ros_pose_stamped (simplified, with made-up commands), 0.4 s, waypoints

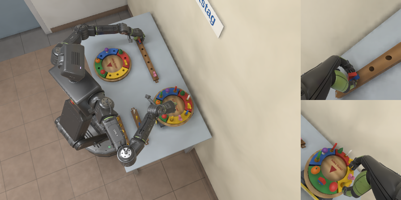R 352 -431 234, 5 -1 -100, 99 -15 5, 60, tips 15 9 125, 24 84 126, 6 84 125, -10 40 66, -21 39 60. L 640 179 47, 6 -2 -100, -94 35 -6, 19, tips 15 -30 124, 24 -63 126, 7 -64 125, -10 -40 66, -21 -39 59. Base. Camera -72 -722 1712, 24 26 -93, 74 -67 1
right_pose: {position: {x: 0.3516, y: -0.4314, z: 0.2342}, orientation: {x: 0.759, y: 0.650, z: 0.016, w: 0.019}}
right_gripper: {position: 0.0600}
right_thumb: {thumb_x: 0.0148, thumb_y: 0.0094, thumb_z: 0.1245}
right_index: {index_x: 0.0240, index_y: 0.0845, index_z: 0.1258}
right_middle: {middle_x: 0.0061, middle_y: 0.0842, middle_z: 0.1252}
right_ring: {ring_x: -0.0102, ring_y: 0.0398, ring_z: 0.0657}
right_little: {little_x: -0.0212, little_y: 0.0388, little_z: 0.0599}
left_pose: {position: {x: 0.6401, y: 0.1790, z: 0.0474}, orientation: {x: -0.571, y: 0.820, z: -0.026, w: 0.018}}
left_gripper: {position: 0.0189}
left_thumb: {thumb_x: 0.0149, thumb_y: -0.0300, thumb_z: 0.1242}
left_index: {index_x: 0.0241, index_y: -0.0635, index_z: 0.1255}
left_middle: {middle_x: 0.0065, middle_y: -0.0643, middle_z: 0.1249}
left_ring: {ring_x: -0.0101, ring_y: -0.0401, ring_z: 0.0656}
left_little: {little_x: -0.0213, little_y: -0.0386, little_z: 0.0592}
base: {forward: 0.0000, left: 0.0000, turn_left: 0.000}

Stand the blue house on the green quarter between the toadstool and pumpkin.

right_pose: {position: {x: 0.3514, y: -0.4313, z: 0.2343}, orientation: {x: 0.759, y: 0.650, z: 0.016, w: 0.020}}
right_gripper: {position: 0.0604}
right_thumb: {thumb_x: 0.0149, thumb_y: 0.0094, thumb_z: 0.1245}
right_index: {index_x: 0.0240, index_y: 0.0846, index_z: 0.1258}
right_middle: {middle_x: 0.0060, middle_y: 0.0849, middle_z: 0.1253}
right_ring: {ring_x: -0.0102, ring_y: 0.0399, ring_z: 0.0650}
right_little: {little_x: -0.0209, little_y: 0.0387, little_z: 0.0599}
left_pose: {position: {x: 0.6387, y: 0.1796, z: 0.0465}, orientation: {x: -0.571, y: 0.820, z: -0.026, w: 0.018}}
left_gripper: {position: 0.0069}
left_thumb: {thumb_x: 0.0149, thumb_y: -0.0357, thumb_z: 0.1242}
left_index: {index_x: 0.0242, index_y: -0.0542, index_z: 0.1257}
left_middle: {middle_x: 0.0065, middle_y: -0.0582, middle_z: 0.1250}
left_ring: {ring_x: -0.0101, ring_y: -0.0401, ring_z: 0.0652}
left_little: {little_x: -0.0210, little_y: -0.0386, little_z: 0.0592}
